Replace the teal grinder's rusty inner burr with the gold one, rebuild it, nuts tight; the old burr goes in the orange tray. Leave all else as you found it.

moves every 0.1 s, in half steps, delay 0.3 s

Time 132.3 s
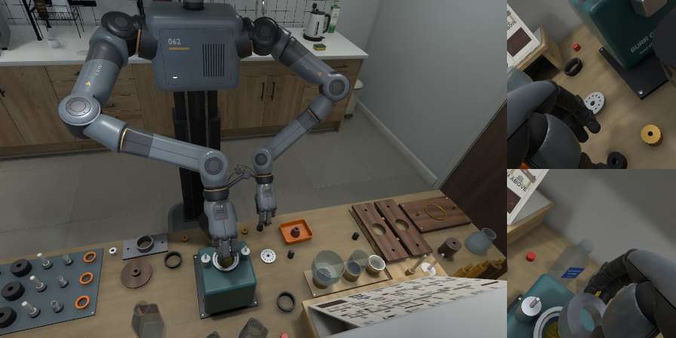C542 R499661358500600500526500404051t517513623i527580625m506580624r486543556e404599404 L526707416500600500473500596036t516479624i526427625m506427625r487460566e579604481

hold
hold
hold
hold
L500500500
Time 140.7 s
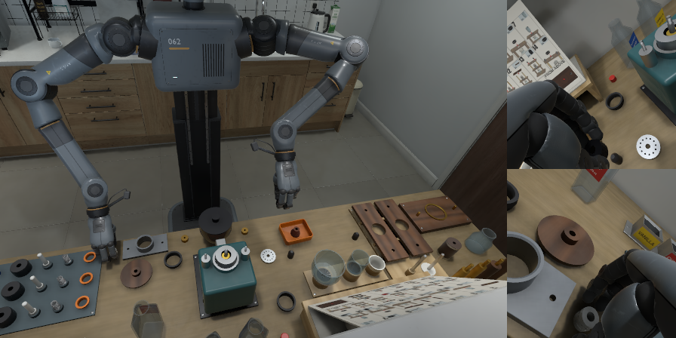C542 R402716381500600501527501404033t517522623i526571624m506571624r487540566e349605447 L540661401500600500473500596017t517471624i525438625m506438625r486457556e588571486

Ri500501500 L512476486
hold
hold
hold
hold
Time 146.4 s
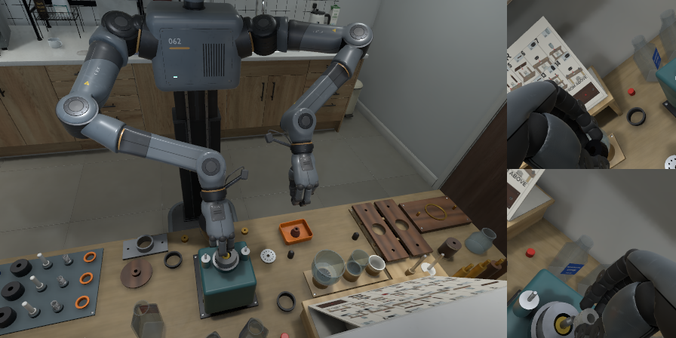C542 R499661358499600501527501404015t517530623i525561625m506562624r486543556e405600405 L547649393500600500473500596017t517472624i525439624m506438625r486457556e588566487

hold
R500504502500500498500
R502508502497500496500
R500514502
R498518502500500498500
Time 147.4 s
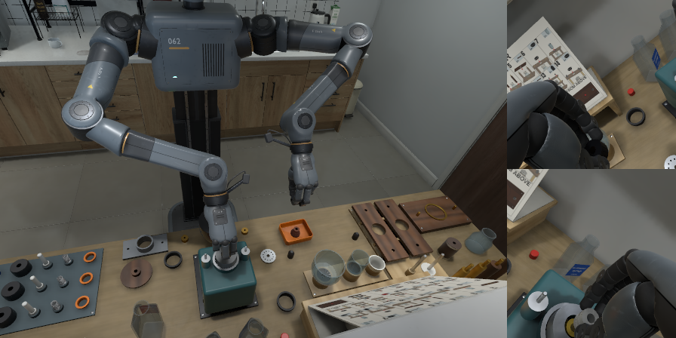C542 R499667358502600500527499404015t517530623i525561625m506562624r486543556e405603406 L546649393500600500473500596017t517472624i525439624m506438625r486457556e588566487

R500508502 Lt500487496i500504499m500509496
hold
hold
hold
R500500500t500505499i500497499m500498499
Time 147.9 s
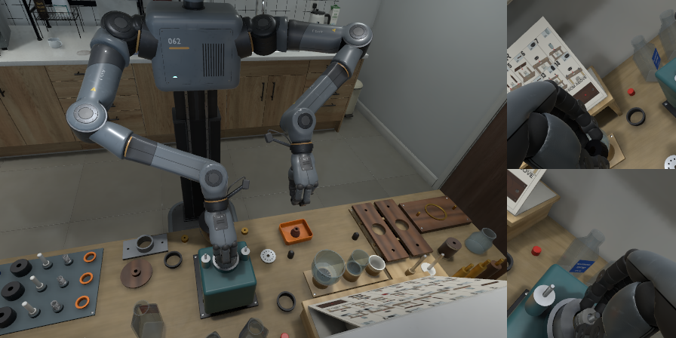C542 R499671358502600500527499404015t517530623i525561625m506562624r486543556e406605407 L546649393500600500473500596017t517472624i525438624m506438625r486457556e588566487

Rt501500500i500500501m500499500
Rt500499500i500501500m500501500
Rt500498500i500501500m500502500
R500500500t500498500i500502499m500503500
Rt500497500i500503500m500503500
Rt500492500i501510500m500508500r500498504
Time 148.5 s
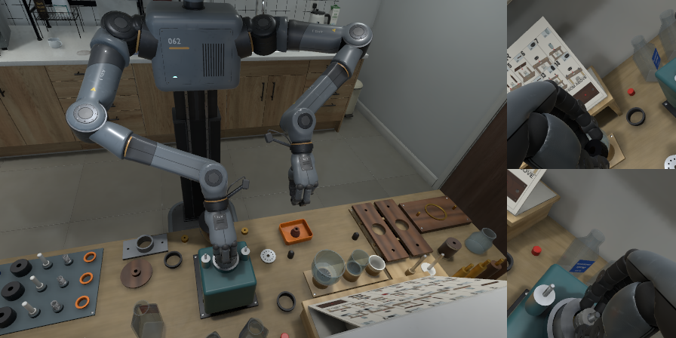C542 R499671358502600500527499404018t517529624i525562625m506563624r486543556e406605407 L546649393500600500473500596017t517472624i525438624m506438625r486457556e588566487

R500496500t500487500i501515500m500513500r500499505
R500484500t500484500i502517499m500517500r500499505
R500470500t500482500i502517500m500518500r500499506e494482491
R500452500i501513500m500513500
R492440501r500499504
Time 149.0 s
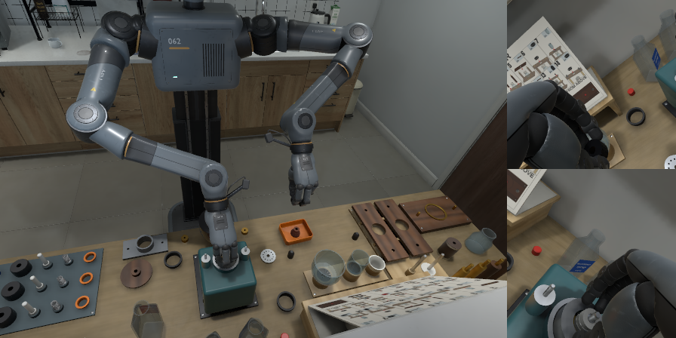C542 R500670358502600500527499404040t517518624i526575625m506575624r487542560e405604407 L546649393500600500473500596017t517472624i525438624m506438625r486457556e588566487

R467438509m500503500
R436452518 L496500499
R413472526e413478512 L475506484
R399490530e404476521 L450512467
R396500531 L430518452
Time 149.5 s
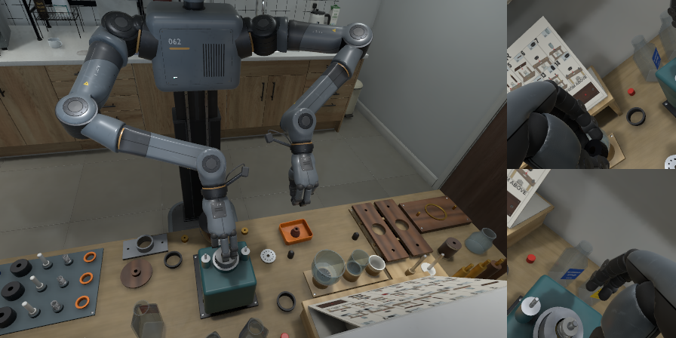C542 R495657360502600499527499404071t517503624i528590625m506591624r487540566e396598405 L547649393500600500473500596017t517472624i525438624m506438625r486457556e588566486

R396504531 L418522442e467540408
R396508531 L414524441e459540409
R398512532 L412524441e452536412
R403524538 L412522443e444536418
R409540541 L414522443e437536423
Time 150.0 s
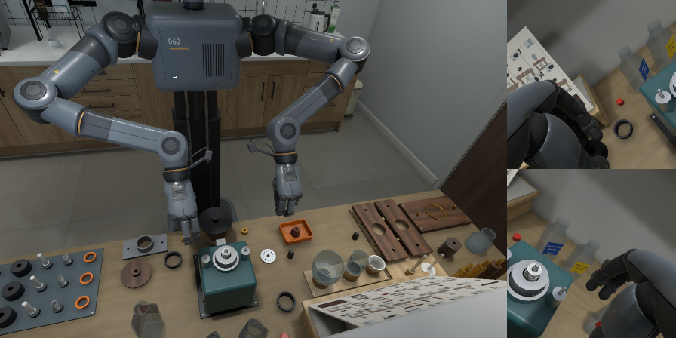C542 R468654368502600499527499404072t517503624i528591625m506591624r487540566e370592415 L530654382500600500473500596017t517472623i525438624m506438625r486457556e581575466

R419556541 L414524443e432536430
R429566540500500502500 L418522442e429534438
R436576541 L434518452e438524451
R439580540 L450512467e452512465
R447584539 L475506484e475508484
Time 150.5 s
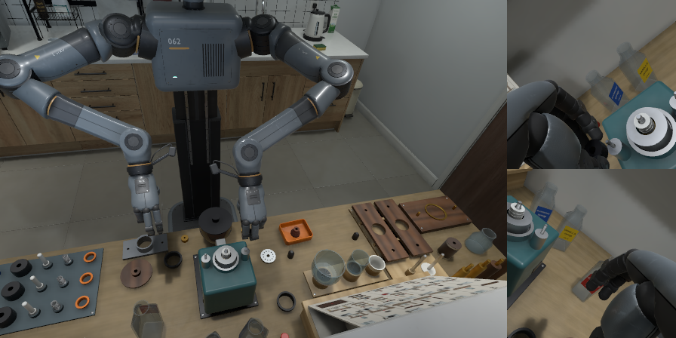C542 R443665378502600499527499404072t517503624i528591625m506591624r487540566e353588429 L507660366500600501473500596017t517472623i525438624m506438625r486457556e564585445

R455588535
R470596525
R484598513500500502500
R493582505
R498558500e516534499
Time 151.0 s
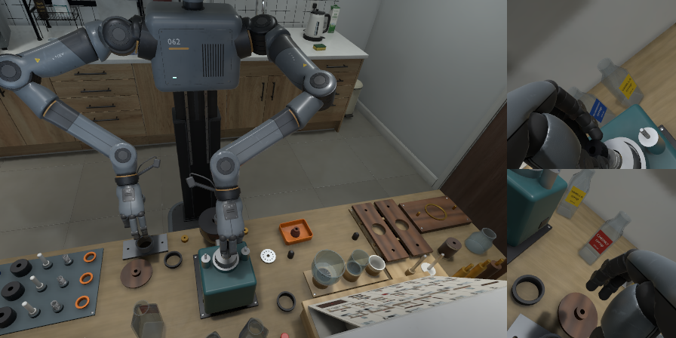C542 R428688387501600499527499404072t517503624i528591625m506591624r487540566e349595438 L498663359500600500473500596017t517472623i525438624m506438625r486457556e558587441

R500532500
hold
hold
R500498500
R500502500 L500500500
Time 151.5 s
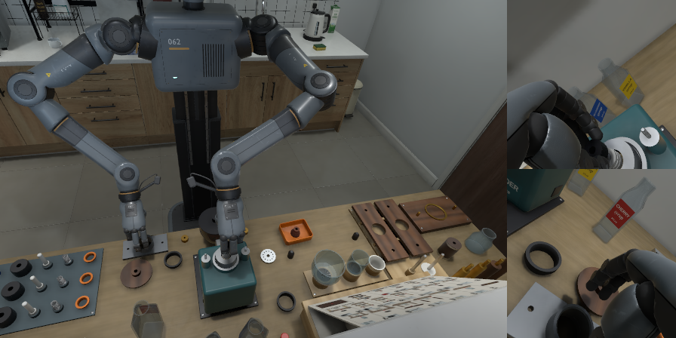C542 R427704388500600500527500404072t517503624i528591625m506591624r487540566e353604439 L498663359500600500473500596017t517472623i525438624m506438625r486457556e558587441

R498520500502498500500 L498506498
R496538501 L496512499
R496544501500498500500 L498514500
R500538502 L498510500
R500522502 L500506500
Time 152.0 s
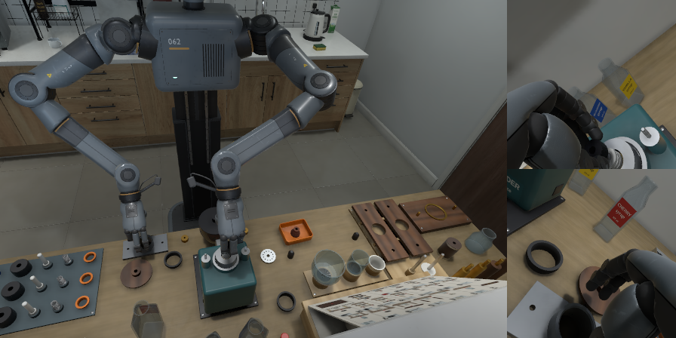C542 R427707388500600500528500404072t517503624i528591625m506591624r487540566e354606439 L498664359500600500473500596017t517472623i525438624m506438625r486457556e557588441

hold
R500502500
hold
R500500500
L500504502
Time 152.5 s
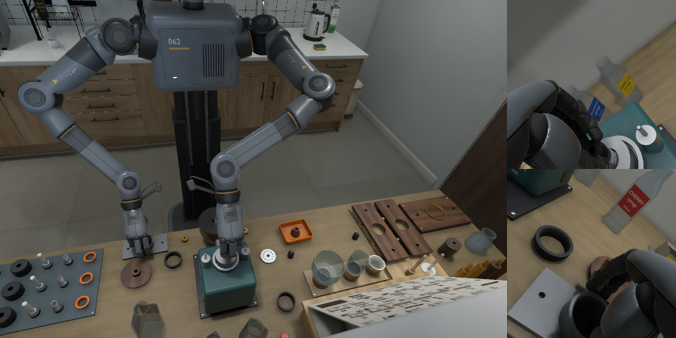C542 R427714389500600500528500404072t517503624i528591625m506591624r487540566e355610440 L498665359500600500473500596017t517472623i525438624m506438624r486457556e557589441

L500508502
hold
hold
Lt500488497m500511495
hold
